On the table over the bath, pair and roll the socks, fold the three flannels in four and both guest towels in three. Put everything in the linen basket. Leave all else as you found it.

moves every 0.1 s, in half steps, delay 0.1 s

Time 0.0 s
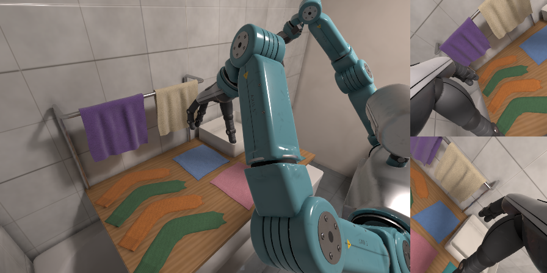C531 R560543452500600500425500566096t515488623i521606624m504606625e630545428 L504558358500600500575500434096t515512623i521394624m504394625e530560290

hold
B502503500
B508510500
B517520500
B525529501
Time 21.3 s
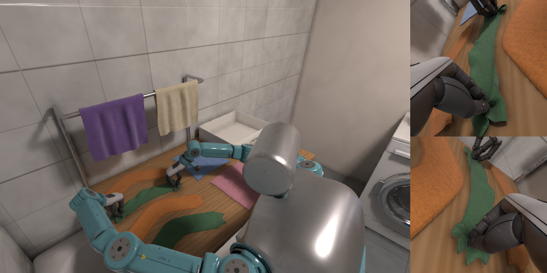C531 R459682439498600500403498478000t514539625i519551626m504552626e553646455 L404683397501600502470502405000t513462625i520451625m504451625e445637326

Lt504477491
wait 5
R497496500 L500494500
R494486500 L503484503
R492472497 L504470504
R493462493 L505462503
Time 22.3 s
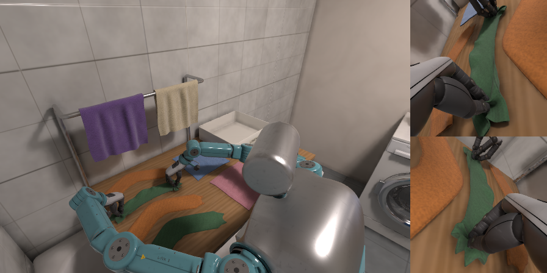C531 R458681439499600500402499478000t513539625i519550625m504551626e552645455 L404681397501600502470502405000t513462625i520451625m504451625e444635326

R496456490 L508458500
R501458486 L510458496e495476480
R505460482 L515460492
R510462478 L519462488
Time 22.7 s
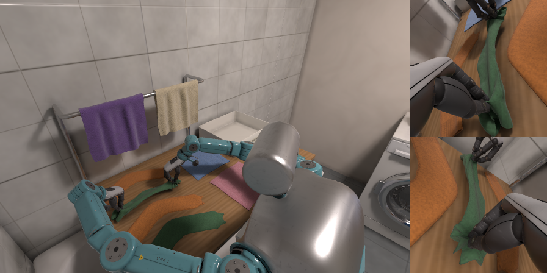C531 R458672437498600500402498478000t513539625i519550625m504551626e550641455 L406672397500600502470502405000t514462625i520451625m504451625e443631322

R513464475 L522466486
R516468473 L524468481
R521474470 L525474477
R523478469 L528478475500502500500
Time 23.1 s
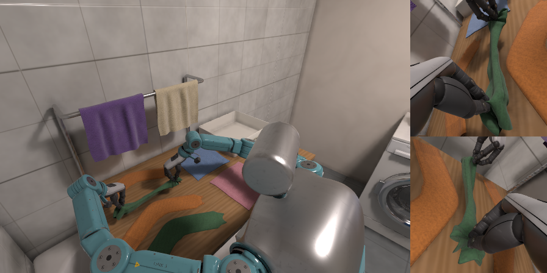C531 R461664431498600500402498478000t513539625i519550625m504551625e551638456 L411664393500600502470502405000t514462625i520451625m504451625e442629313

R523482466e507488507 L530482473500504500500
R525486465 L530484471499504499500
R527488465500500497500 L530488471499504499500
R529490466 L533490471497504500500
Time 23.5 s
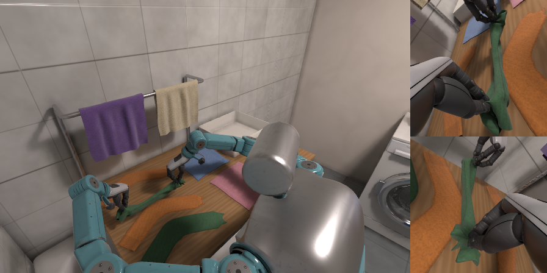C531 R466661424498600500402499478000t513539625i519550625m504550625e553636457 L417660387500600502468502405000t514462625i520451625m504451625e441629304

R529492466 L531492469499504501500
R529494466 L531494469500504500500
R526496469 L528496472499504499500e503494465
R523498474500500497500 L524498476
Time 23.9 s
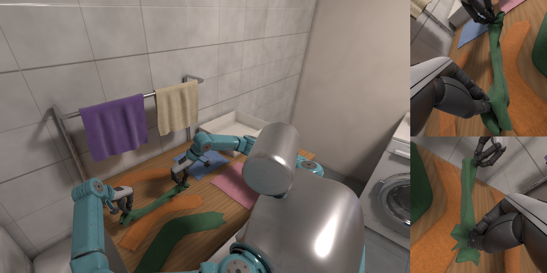C531 R472659416499600500402499478000t513539625i519550625m504550625e554636458 L424659381499600501465501406000t514462625i520451625m504451625e442629296

R518498481 L518498481499502499500
R512498487 L512500487
R506500495 L506500492
R501500499
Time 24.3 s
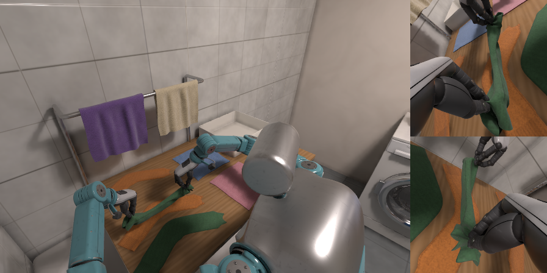C531 R476659413500600501402500478000t513539625i519550625m504550625e554636458 L427659377500600500464500407000t514462625i520451625m504451625e442629292

hold
hold
hold
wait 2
R503502492 L506502495
